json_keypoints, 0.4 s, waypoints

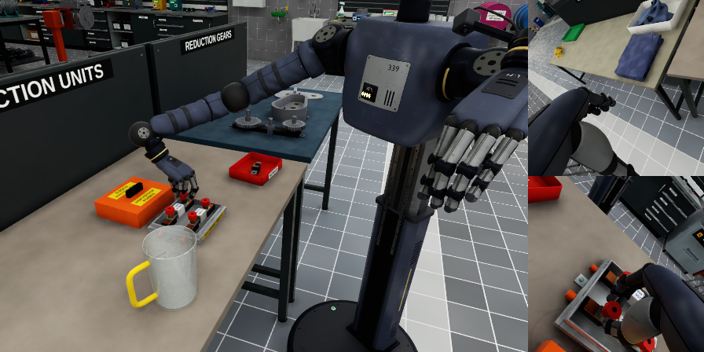R 502 -374 64, 0 0 -100, -68 74 0, 20, tips 15 28 124, 23 63 126, 6 64 125, -10 42 56, -22 42 51. L 439 370 446, 0 0 -100, -100 0 0, 96, tips 15 12 123, 21 -106 124, 4 -106 125, -13 -107 122, -28 -104 102. Base. Camera 864 549 659, -51 -71 -48, -82 58 2
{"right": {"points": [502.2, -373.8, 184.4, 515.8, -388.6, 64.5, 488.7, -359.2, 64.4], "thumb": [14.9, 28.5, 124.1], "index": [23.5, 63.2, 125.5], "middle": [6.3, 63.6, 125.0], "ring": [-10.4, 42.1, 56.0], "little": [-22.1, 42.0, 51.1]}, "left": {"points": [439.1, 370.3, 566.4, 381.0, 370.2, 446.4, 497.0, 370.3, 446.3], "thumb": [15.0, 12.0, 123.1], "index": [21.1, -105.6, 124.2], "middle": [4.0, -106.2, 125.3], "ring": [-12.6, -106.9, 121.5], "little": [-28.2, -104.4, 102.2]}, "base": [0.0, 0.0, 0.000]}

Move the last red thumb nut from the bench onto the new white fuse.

{"right": {"points": [501.9, -373.5, 182.5, 504.7, -385.9, 62.5, 498.7, -361.6, 62.4], "thumb": [17.0, 45.7, 118.9], "index": [21.9, 53.5, 122.6], "middle": [6.0, 56.6, 121.8], "ring": [-10.2, 41.9, 56.2], "little": [-21.5, 41.6, 51.2]}, "left": {"points": [438.8, 370.4, 566.4, 380.8, 370.3, 446.4, 496.8, 370.4, 446.4]}, "base": [-0.1, 0.0, 0.000]}
